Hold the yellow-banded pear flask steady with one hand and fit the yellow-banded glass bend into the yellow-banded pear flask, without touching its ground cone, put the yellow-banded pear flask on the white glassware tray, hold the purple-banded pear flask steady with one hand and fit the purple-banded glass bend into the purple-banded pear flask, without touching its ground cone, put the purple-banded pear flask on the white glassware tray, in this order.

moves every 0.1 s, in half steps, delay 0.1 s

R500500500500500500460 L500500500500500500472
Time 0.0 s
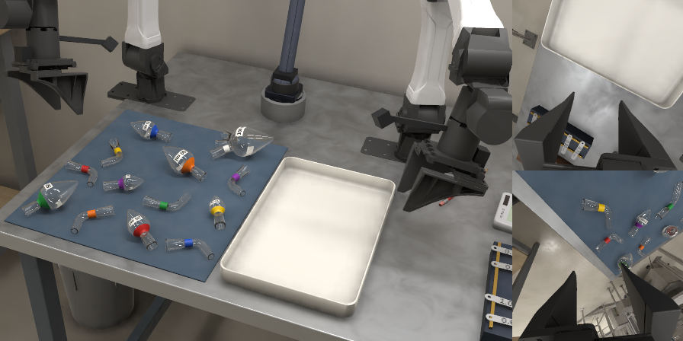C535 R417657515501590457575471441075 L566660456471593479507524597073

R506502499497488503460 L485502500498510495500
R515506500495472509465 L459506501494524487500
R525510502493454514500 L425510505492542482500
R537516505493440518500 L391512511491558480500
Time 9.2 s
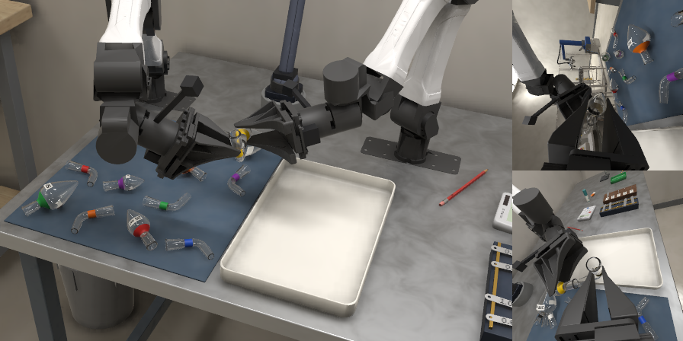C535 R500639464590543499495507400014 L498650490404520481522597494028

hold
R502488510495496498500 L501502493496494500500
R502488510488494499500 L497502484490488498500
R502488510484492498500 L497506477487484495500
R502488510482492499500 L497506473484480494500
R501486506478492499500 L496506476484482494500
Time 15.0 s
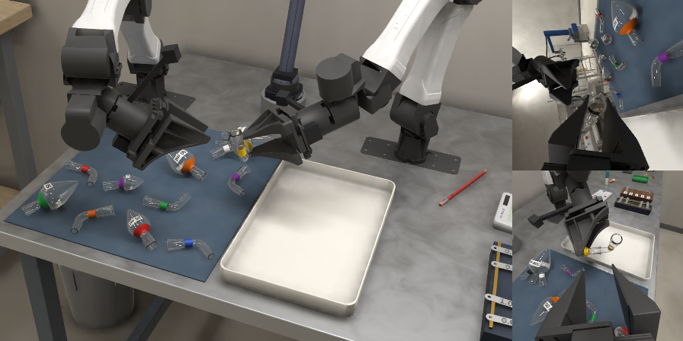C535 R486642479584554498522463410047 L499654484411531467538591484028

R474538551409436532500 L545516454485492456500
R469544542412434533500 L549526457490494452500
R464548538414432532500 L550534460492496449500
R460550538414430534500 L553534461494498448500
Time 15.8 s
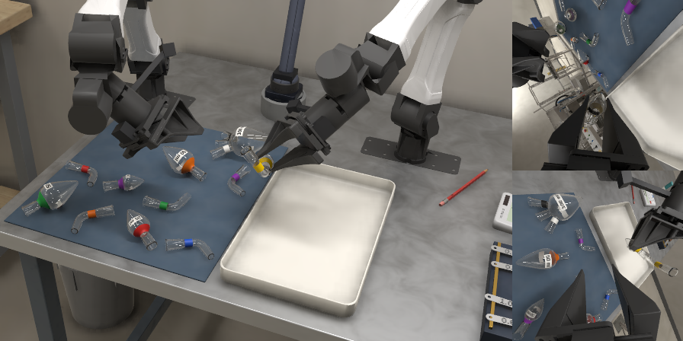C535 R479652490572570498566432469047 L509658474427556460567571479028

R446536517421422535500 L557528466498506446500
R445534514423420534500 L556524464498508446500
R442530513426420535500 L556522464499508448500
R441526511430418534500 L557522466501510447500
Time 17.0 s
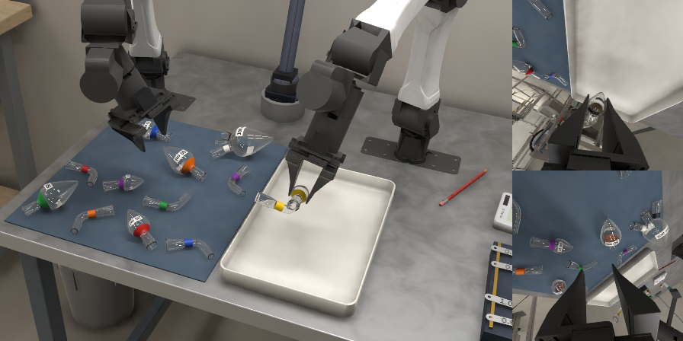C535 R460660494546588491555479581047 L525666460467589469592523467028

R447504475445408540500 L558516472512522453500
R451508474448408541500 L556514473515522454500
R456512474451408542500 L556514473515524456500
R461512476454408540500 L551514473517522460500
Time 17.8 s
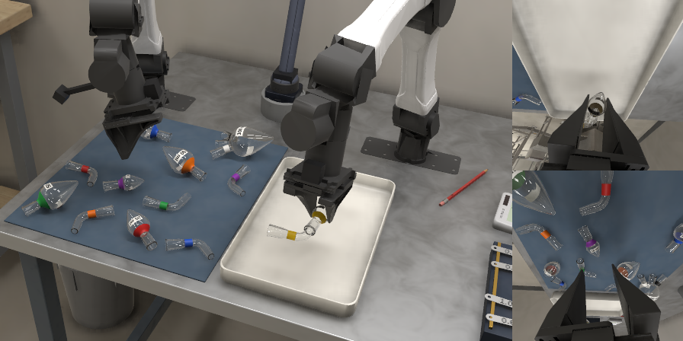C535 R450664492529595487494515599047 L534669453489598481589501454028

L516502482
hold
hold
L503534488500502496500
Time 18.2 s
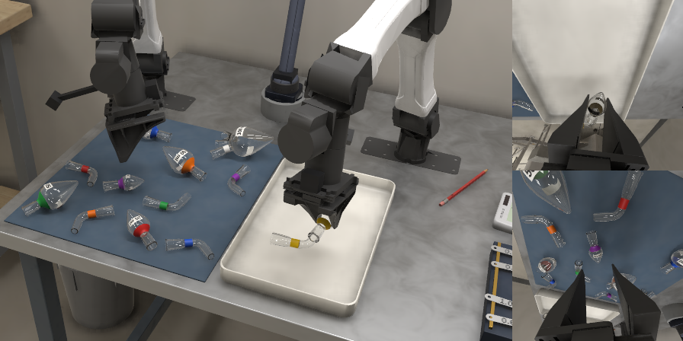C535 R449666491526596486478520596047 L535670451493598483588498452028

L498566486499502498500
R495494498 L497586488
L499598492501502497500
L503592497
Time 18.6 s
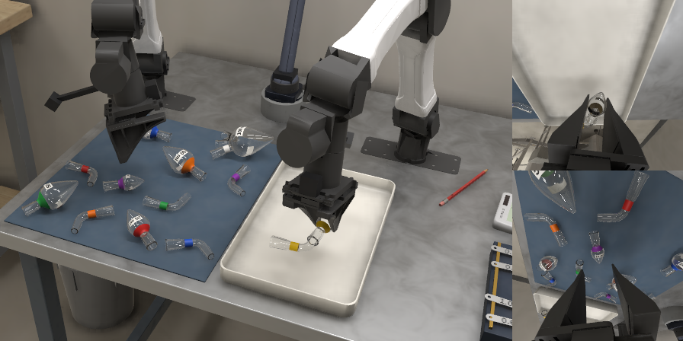C535 R449666490526596486477520595047 L535674451493598484587498451028

L501574493
L503558492497500499500
L504550494499500498500
L507542497
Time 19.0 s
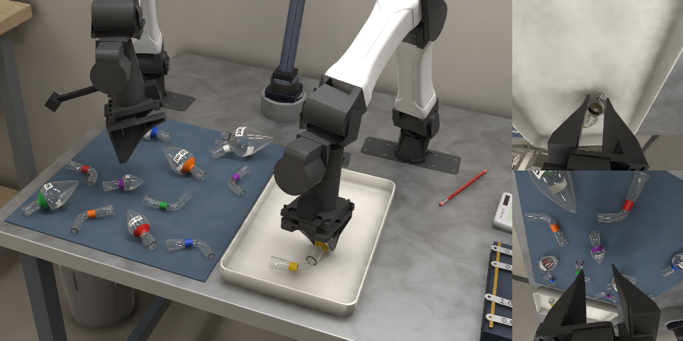C535 R449666490526596486477520595047 L535683451494599485587498451028

hold
hold
hold
L513530505
L513530505505500496513
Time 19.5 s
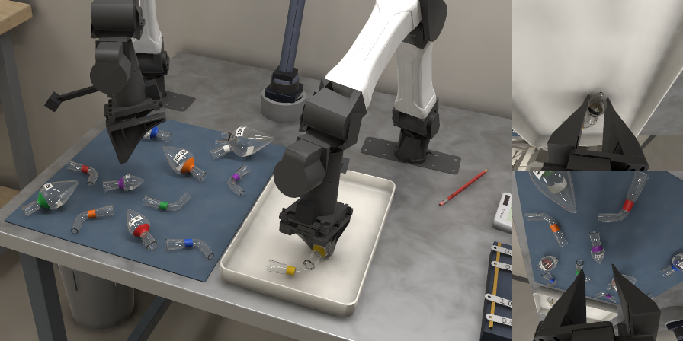C535 R449666490526596486477520595047 L534684450493598483587498451028

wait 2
L506530508
L506520508
R499490492494500501500 L503472512504498498500
R503488488493500499500 L498416516500496500500
R507492486494500496500 L491376519495494502500
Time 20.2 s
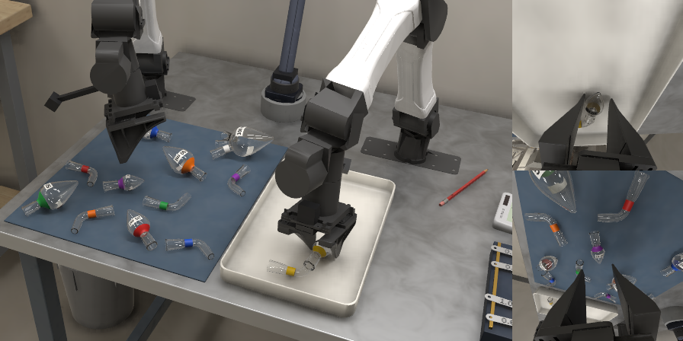C535 R449666490526596486477520595047 L535684450494598483587497451041

R511496486496502495500 L480346524488492503500
R511498486498502495500 L456360544480494509500
R511498484 L436400577476498511500
L426448614482500508500
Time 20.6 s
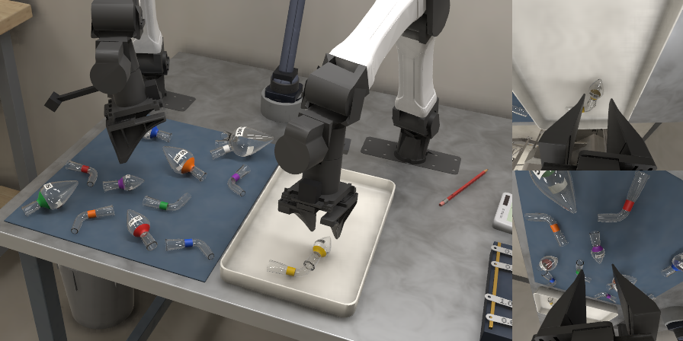C535 R449666490526595486477520595047 L532668452492597478588497453041

L419488639487502506490
L419510643490500507500
L416512631487498510500
L410502623484496518500
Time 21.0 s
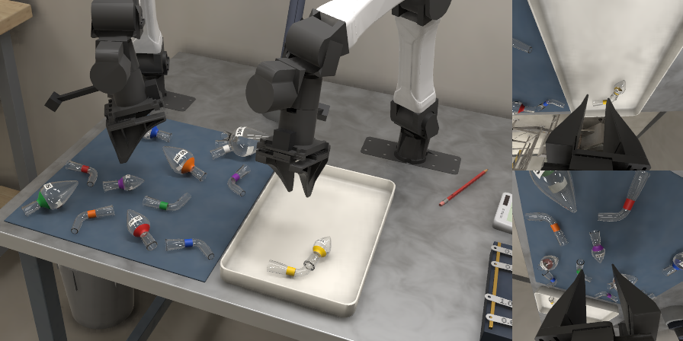C535 R449666490527595486478521595047 L521665470489596475585497448031

L405496621483496521500
L408508622485496520500
L412522622490498517500
L421524612491500515500
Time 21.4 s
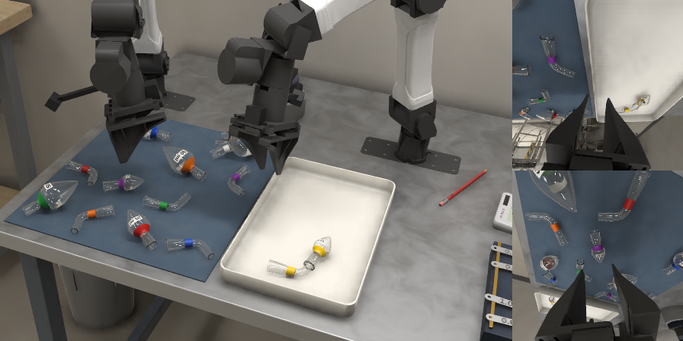C535 R449666490527595486478521595047 L507667491481594471583500444031

L435516595495502513500
L450510564
hold
hold
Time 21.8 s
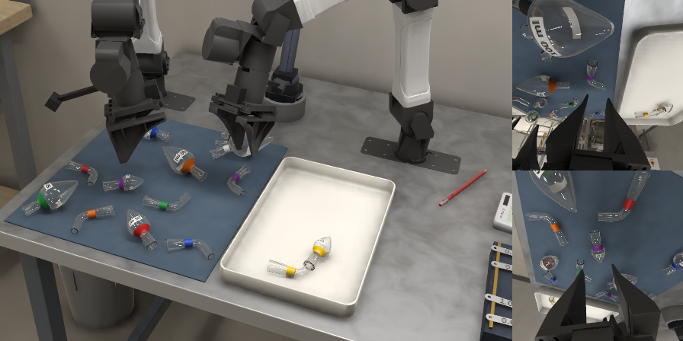C535 R449666490527595486478521595047 L500667502475592471581503441031

hold
hold
hold
R511528486498504495500 L484532494500498504500
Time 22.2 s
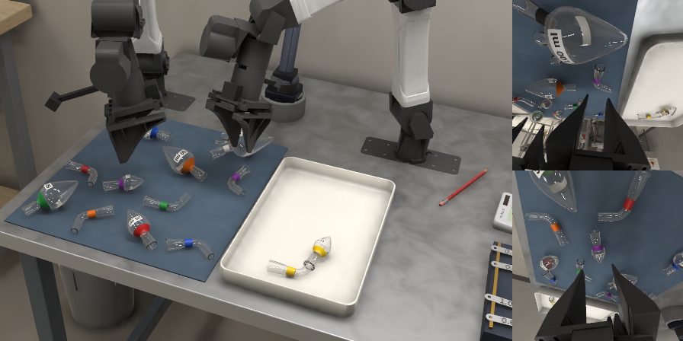C535 R449665490527595486478521595047 L500668503475592470582503443031

R515556485495506494500 L479556492503498507500
R516582486497508493500 L480582489505498506500
R516602493 L489602490505500502500
R516598497 L493598490
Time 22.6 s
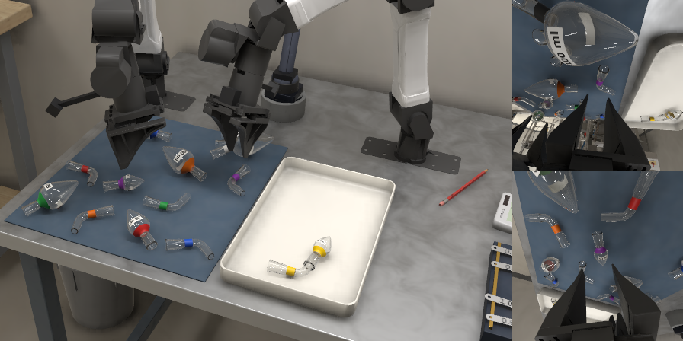C535 R450672490528595484480522596047 L498674503474592471582505443031

R516576493 L493580490504502500500
R514556492498502496500 L492560492503502501500
R512544492498502496500 L493546494503502501500
R511536495 L496536495
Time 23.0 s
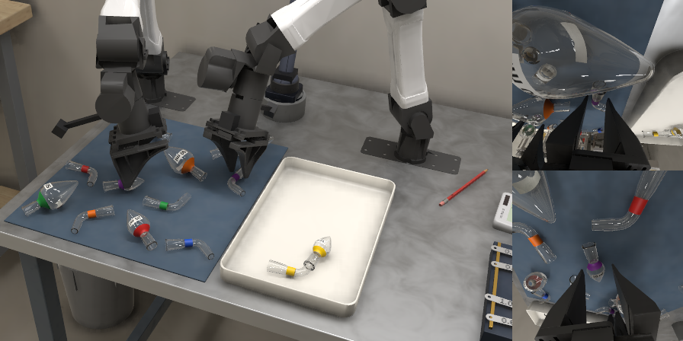C535 R451680490528595484481521596047 L498682502475592472582505443031

hold
hold
hold
hold
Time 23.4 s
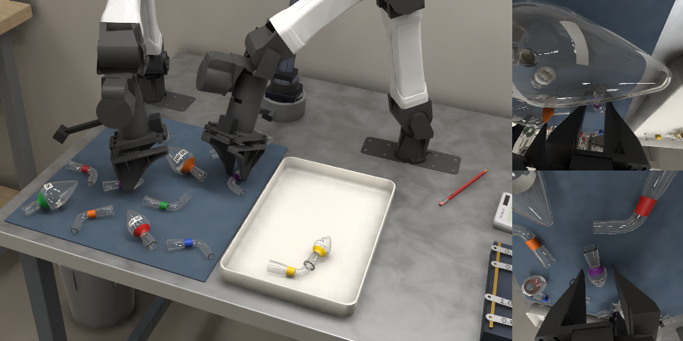C535 R451682489528595484482522596047 L498683502474592472582506443031

R510516502503500497460 L505522498501500497469
R510516502503500497460
R510514502503500497464
hold
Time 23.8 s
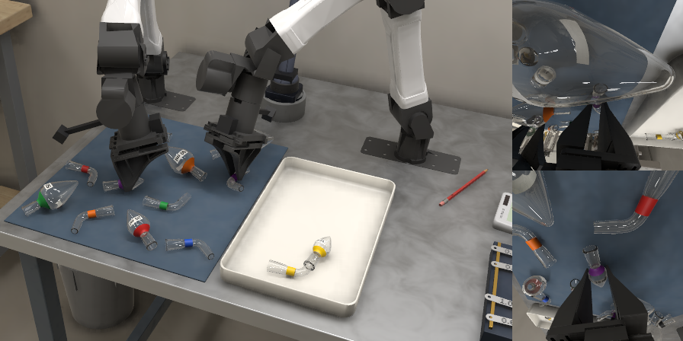C535 R451682489528595484482522596028 L497683502474592472582506443015

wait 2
R505476506501498497500 L510468507500496500500
R501436506499496498500 L512416512501492502500
R490400502494494505500 L513374520513486505500
R485370496486492513500 L511340524527480512500
R497366493471484517500 L498334514539470520500
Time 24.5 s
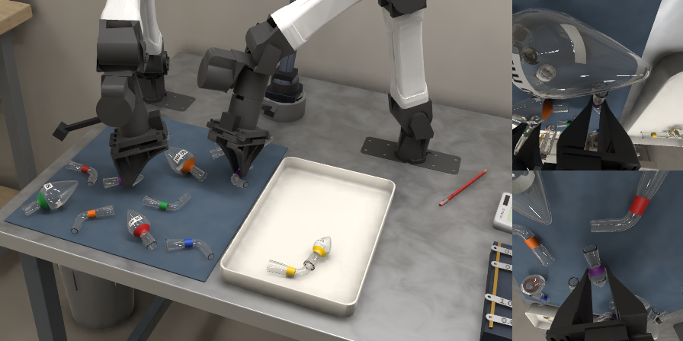C535 R450674489527595483481523595028 L498673503474593474584509446015

R514386502458478523500 L500362509552462523500
R532420523456472524500 L513416499563454514500
R550450539454468525500 L521458497571450503500
R558470542453468523500 L517470499574448504500
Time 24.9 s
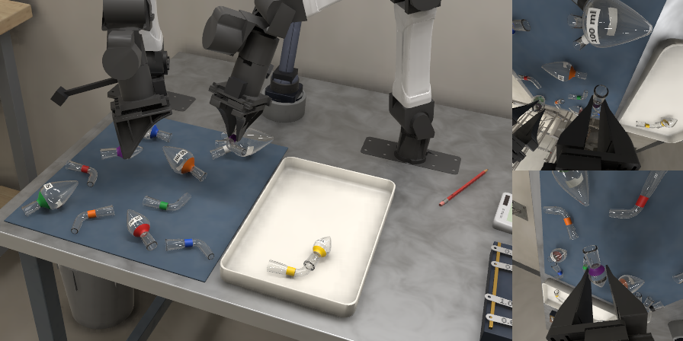C535 R454662491523593470470536588028 L498660501468594486589525463015

R562474531450470520500 L505462502576448508500
R569466522444476516500 L496454500573448511500
R578462518441480511500 L492448497574446513500
R589458513440482507500 L489442494573446516500
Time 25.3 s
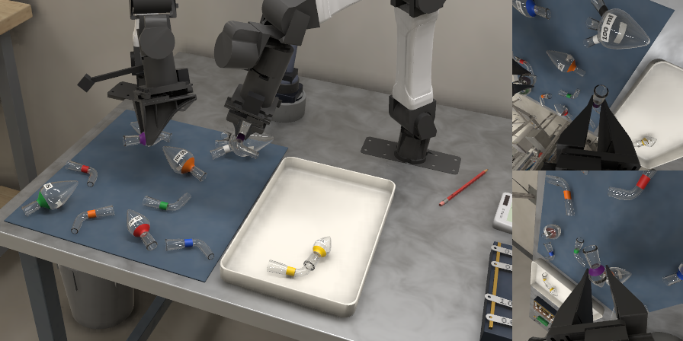C535 R463660499522588458455547576028 L499656498466594504593535491015

R598456509440484503500 L488440492575446515500
R602454503442484497500 L492450497576446512500
R603454500441486491500 L497458499578448509500
R603454500443486486500 L497460499580448508500
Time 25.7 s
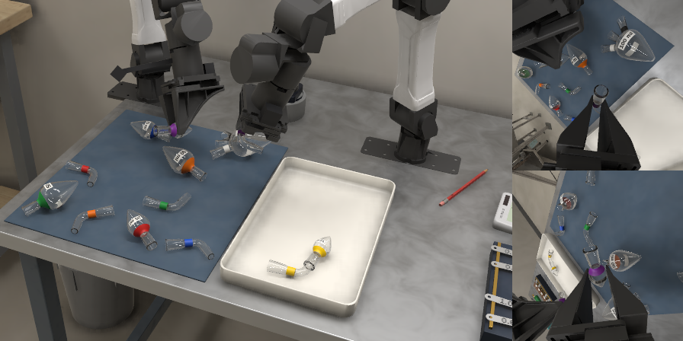C535 R480657503528576442445563556028 L499650496456587522589538526015

R602454503444488483500 L496454495579450511500
R611460503447488480500 L494442492575452517500
R621462501450488476500 L494432487571454521500
R634456495451488474500 L493428484570454524500
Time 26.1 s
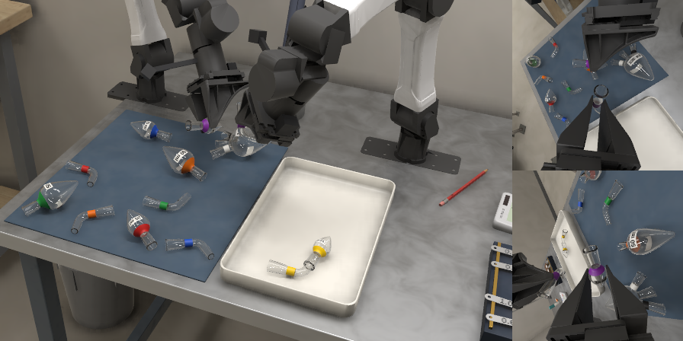C535 R495654506539562432445575537028 L499644493445576535578532553015

R645452490454488470500 L492426482568456525500
R649446491455488468500 L493424479569458526500
R648438493454486466500 L496424480567460527500
R642436494458488464500 L504432485565464524500
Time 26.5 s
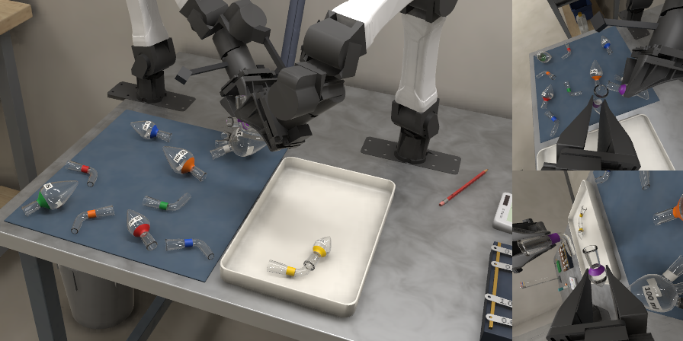C535 R512653506549550428448582522028 L499639490434563541566522572015

R631438494462490464500 L514444492562468521500
R612444492468492468500 L527460506547476516500
R593450492475494474500 L536474517533484514500
R564454491 L530480519
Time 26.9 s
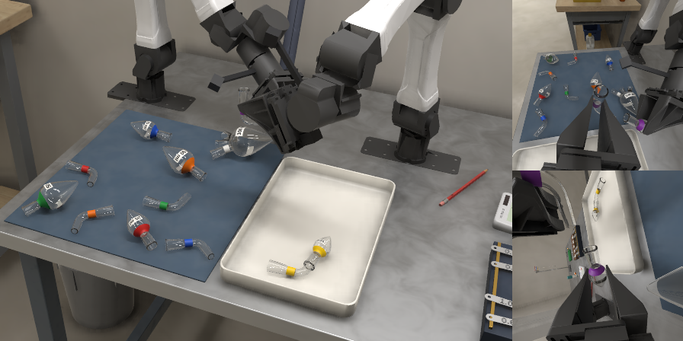C535 R527651507557538427455589510028 L501635490426550545556507583015

L523482516
hold
R515472493490502491500
hold
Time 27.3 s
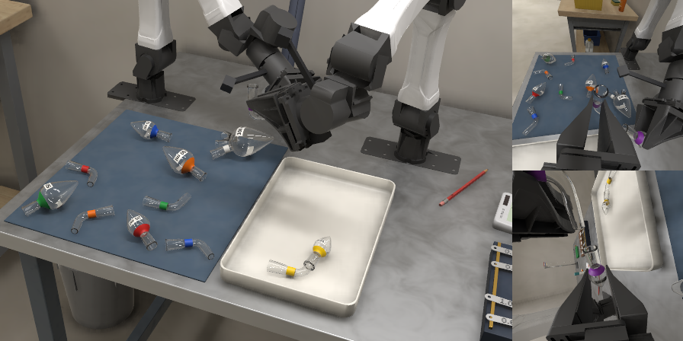C535 R531649507559533427459591507028 L504635492425547546554505584015

hold
hold
hold
R500478491495508489500 L508492508503500503500
R492474488496514482500 L512494512506502499500
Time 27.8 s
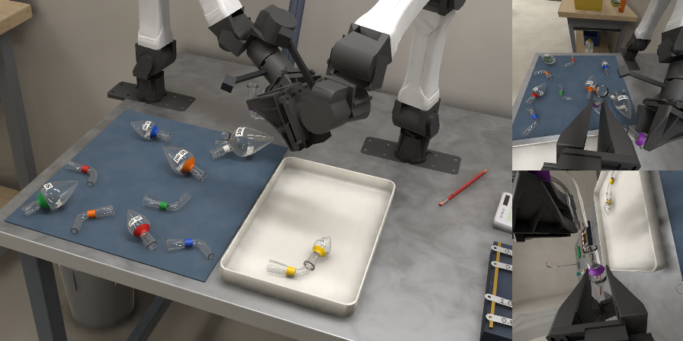C535 R531648507560531426459591506028 L504635492424546546554505584015

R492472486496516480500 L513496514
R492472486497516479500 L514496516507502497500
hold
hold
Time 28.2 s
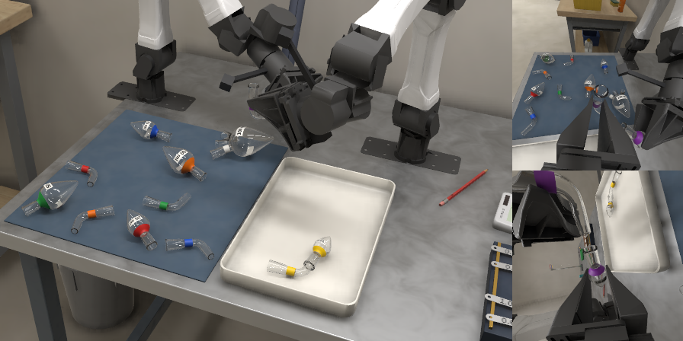C535 R529646506557528423464593507028 L504635493425547547555503584015

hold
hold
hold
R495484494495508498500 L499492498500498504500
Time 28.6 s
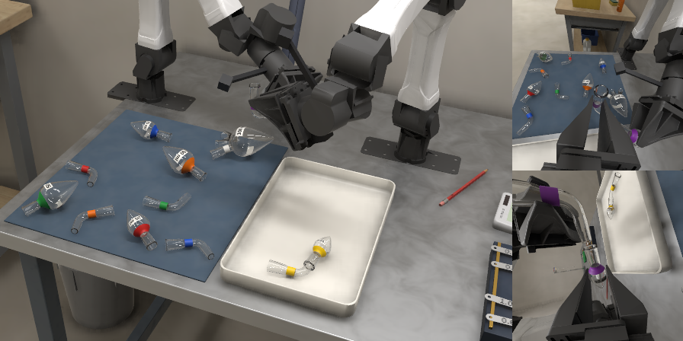C535 R529646505557528422466594508028 L505635493426547548555502584015

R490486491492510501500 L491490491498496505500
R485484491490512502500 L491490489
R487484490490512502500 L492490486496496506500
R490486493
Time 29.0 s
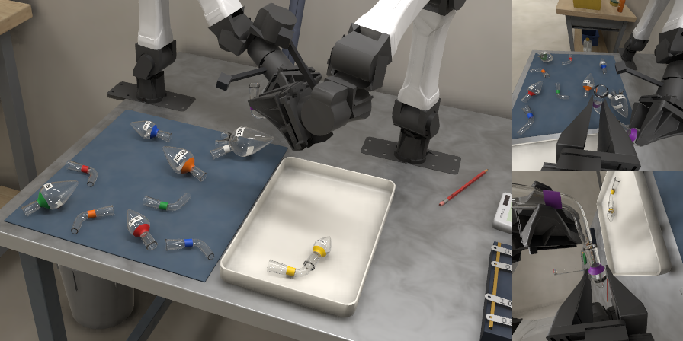C535 R528646505554527420465593508028 L504635493425547547554502584015

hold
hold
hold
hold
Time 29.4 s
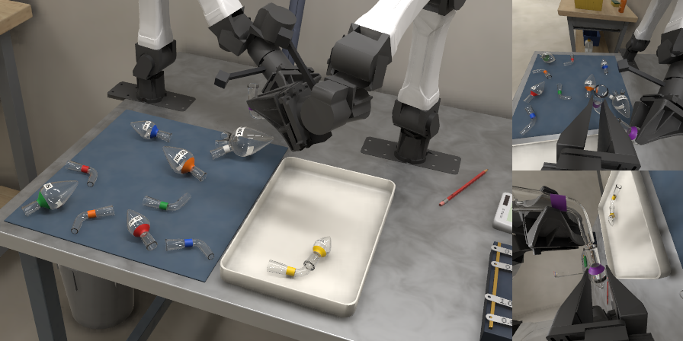C535 R527645504552527419464593508028 L504635492425547546554503584015

hold
R501492497 L501494502501500502500
R498492496497504499500 L505496506502502499500
R497492497 L506496508
R494492496497506499500 L508496512502504499500
L508496512
L508494514499504503500
L515494515496504506500
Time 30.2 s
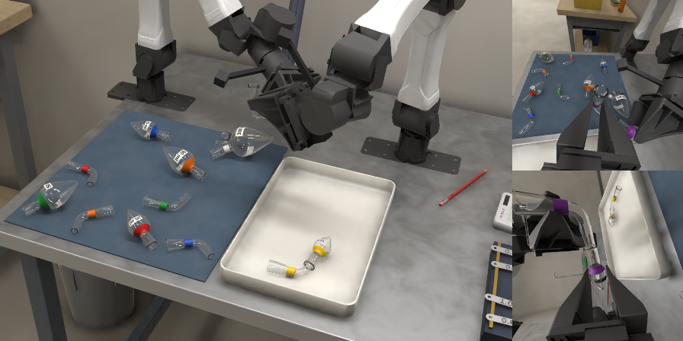C535 R526645504551526418464593508028 L504635493425547547555502584015

R497492497 L523494516496502511500
L529496522496500511500
L536500526498498510500
L533502525
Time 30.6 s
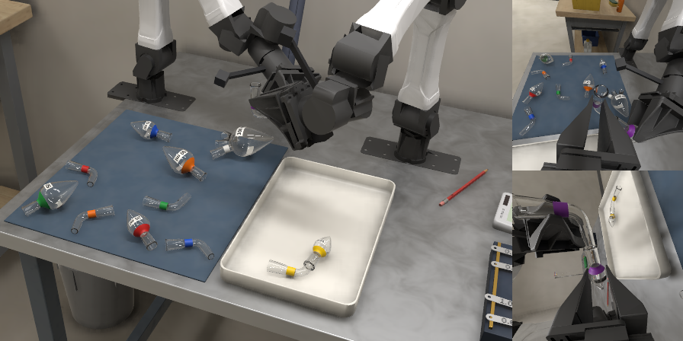C535 R527645505552527419464593508028 L506635494424546547555506583015

hold
R484492488496510500500
hold
hold
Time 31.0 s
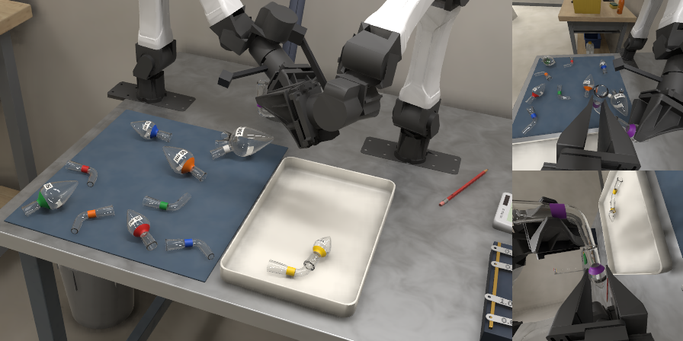C535 R528645506554527420464593507028 L508635495422545545554510584015

R492492497496506500500 L505500506513496494500
R503494507497502499500 L499498498516492493500
R508494512497500499500 L498498496519490489500
R508494514 L498498496519490489500
R507494510
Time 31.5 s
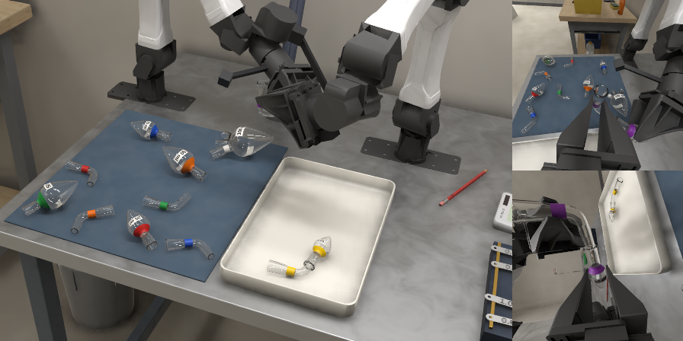C535 R529645506554527420464593507028 L507634494422544545552505585015

hold
hold
hold
hold
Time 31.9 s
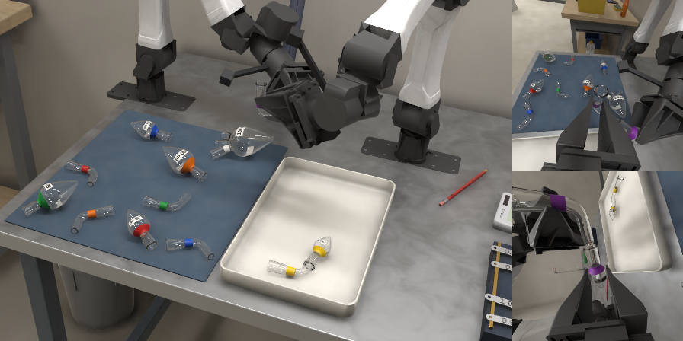C535 R529645507555526421464593506028 L507634494422544545551502586015

R497494499497504499500 L505498506502500499500
R495492498 L506498508500502500500
R495492498497506499500 L508500512498504501500
R494490496 L508500514
L509500516498506501500
L509500516
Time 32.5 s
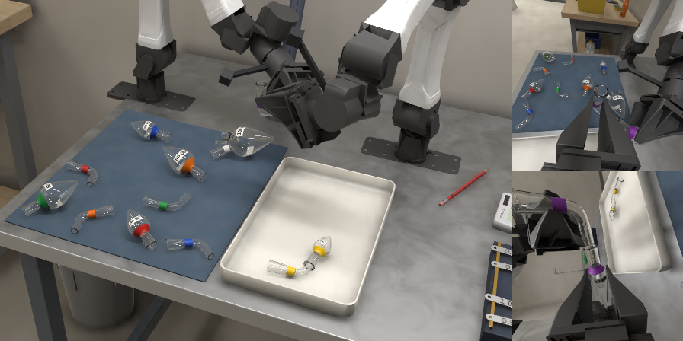C535 R529645507554526420464593507028 L507635494423545545551502586015

L517500519498504505500
L522500521497500508500
L528500525
L533502529499498507500
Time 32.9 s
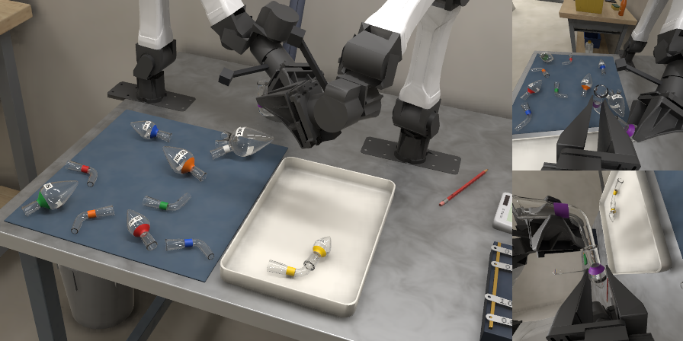C535 R529645507554527420464593507028 L508635495423544545552504585015

L528502525
hold
hold
hold
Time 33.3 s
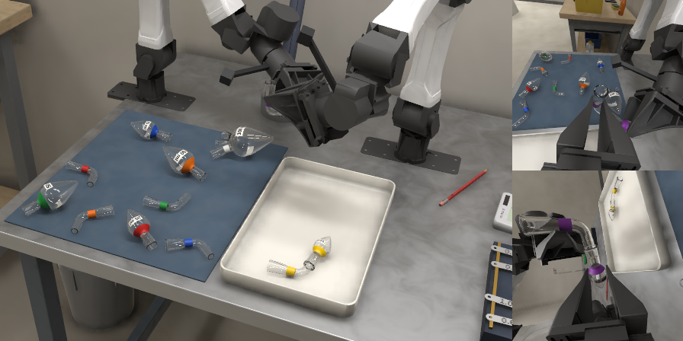C535 R529645507554527420464593507028 L511636498422544544551505586015

hold
R456462469488526492500 L519522533514502487500
R415436446482548488500 L533548555524506470500
R374416429476568485500 L548564577533508457500
R334396416470586481500 L560578596544512446500
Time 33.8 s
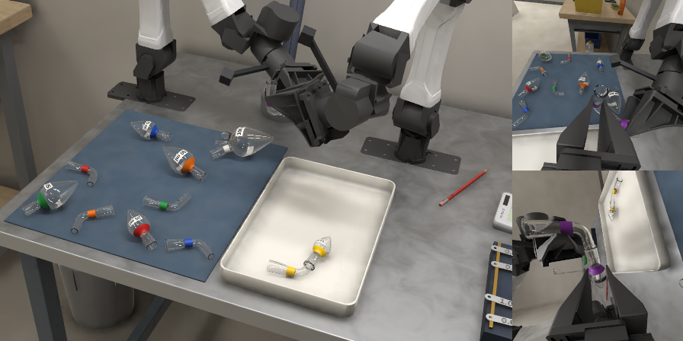C535 R528646507552527419463593508028 L512636499422545544551505586015

R294382410463606477500 L576586611552514435500
R264368408458622475500 L585588622560518427500
R261364410456624474500 L586584624561518427500
R263362411
R266362412455622472500
R274364415457618473500 L581576617559518430500
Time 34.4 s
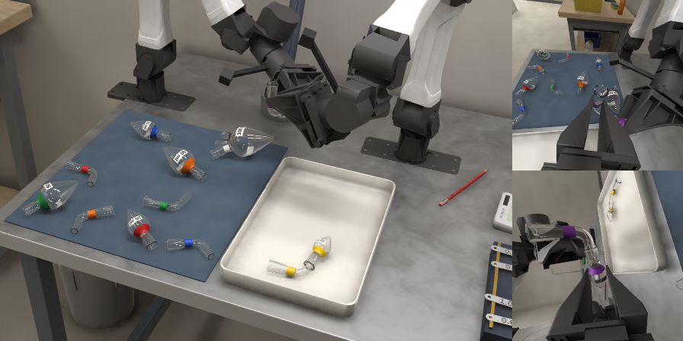C535 R529646508554528421462592507028 L512637499422544544551504586015

R315376423460600474500 L566566600548514441500
R361390433467578475500 L550556578539510454500
R400410448473556479500 L535542559527508466500
R438430464481536482500 L524528540516504477500
R465448481486520484500 L516520526511502486500
R489468494492508488500 L507508510504500494500
R508490508499496494500 L498486495495498504500
R523508518504486498500 L490466483489498516500
R524512520505484498500 L489462481488498516500
R523512518 L489462481
R521512517
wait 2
R503508507503492501500 L501476502496500511500
R495504502501496502500 L509488516502500505525
R492504501 L513490518504500505500
R489502500499498503500
hold
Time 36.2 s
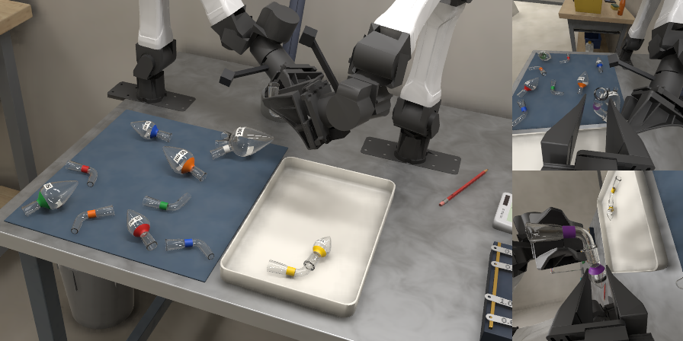C535 R529647508555529421462592507028 L512636499421544544551506586040

hold
L507492501505502502500
R494496501498498501500 L508488494
R494502501502498504500 L515484489
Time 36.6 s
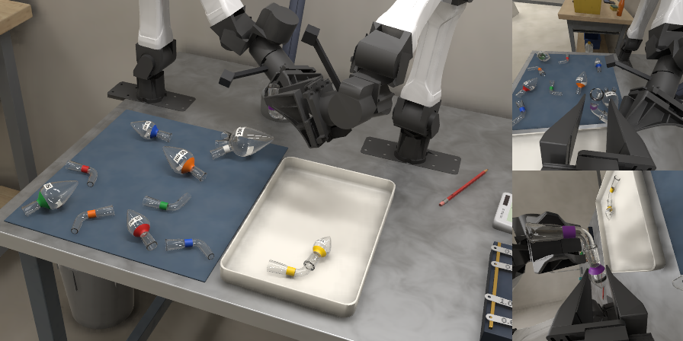C535 R529647508554529421461592507028 L513636500422543544551505586040

R492506501504498505500 L519478483503502503500
R495502498512500492500 L523472477
R495496494523506479500 L529470476
R488496488537514466500 L537474475498502501500
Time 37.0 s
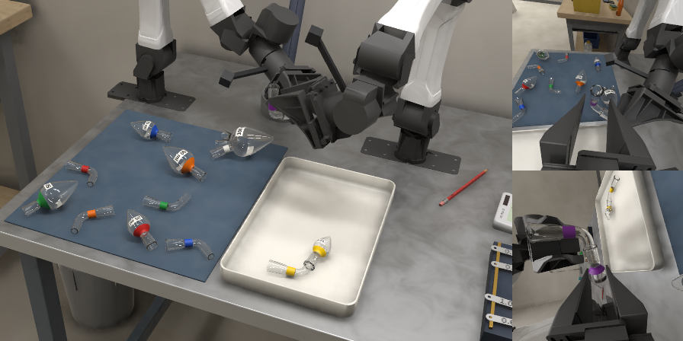C535 R528648508554531422461592509028 L516635497422544544551504586040

R480494485550522454500 L544478472497500497530
R475494483560528447500 L549482467495498498500
R469498483566534442500 L552484464493494499500
R462512484571538444500 L557484466487490499500
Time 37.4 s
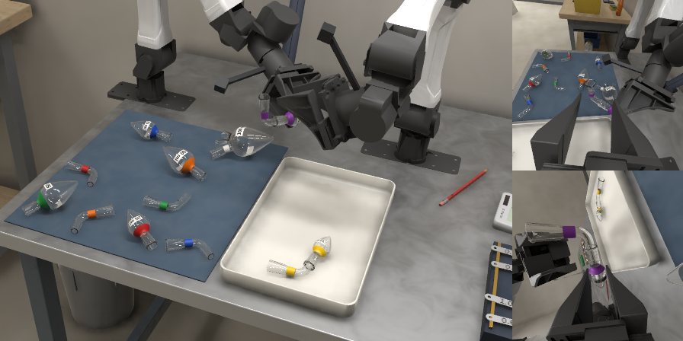C535 R526648505553536423480593530028 L521632493421544542549506587070

R461524487574542445500 L558484468483486501500
R463540490578546450500 L558486468480484500500
R467546490579550452500 L555486467480484500500
R477544488577552452500 L555488467480484500500
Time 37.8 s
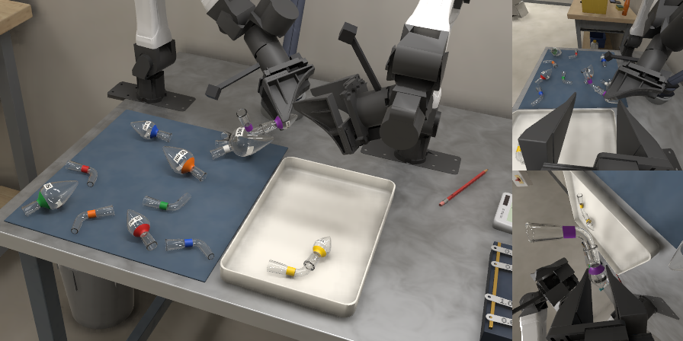C535 R521650502549545426503584554028 L527631488418545535543509590070

R486540484577556452500 L554492465482484499500
R493542484576558453500 L554494463482484499500
R495542485576560455500 L553496461481482497500
R496538486574562454500 L552498459483482497500
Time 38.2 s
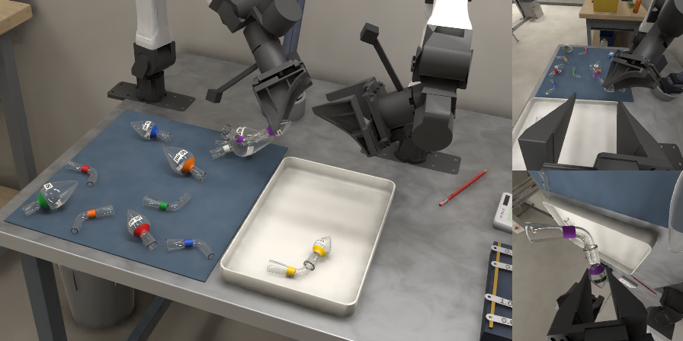C535 R519654497543558431536559572028 L535631482415546523533515593070

R498534486572564455500 L552502455485482496500
R499532487570566456500 L552502455488482497500
R501532488568568456500 L551502453489482496500
R503532488569570458500 L550502454489484496500
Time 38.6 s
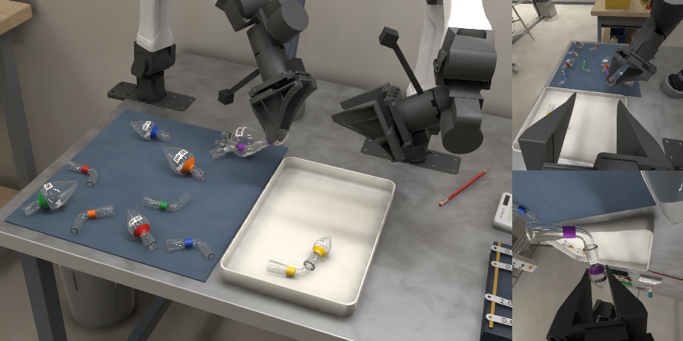C535 R519656494538567436560535572028 L540631477413548514525519595070

R503530488567572459500 L548504455489484494500
R506530484567574459500 L544506456487486495500
R508530483565576460500 L539504461487488495500
R516530482564578461500 L535504465487490495500
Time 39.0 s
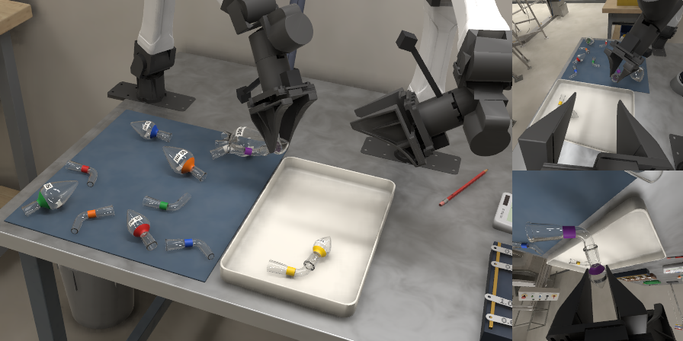C535 R520658490534575443582506557028 L546631472413548505518522596070

R523530479563580463500 L528506470489490494500
R531530475563582465500
R534530474562582466500 L516504482
R536530473560584469500
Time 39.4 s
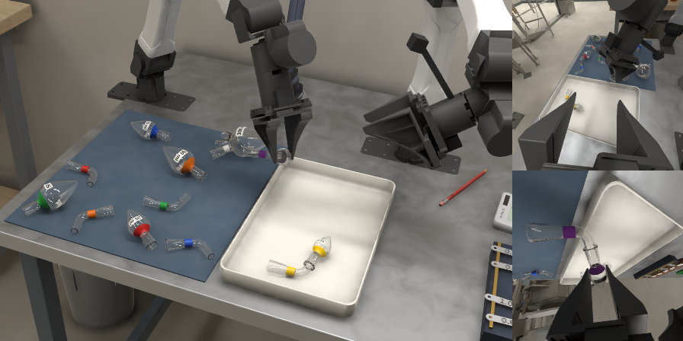C535 R524661484529583453595480523028 L550631469413549499513525596070

R535530476561586471500
R534530478560586473500 L507502490
R532530479557586475500
R531528475549576478500
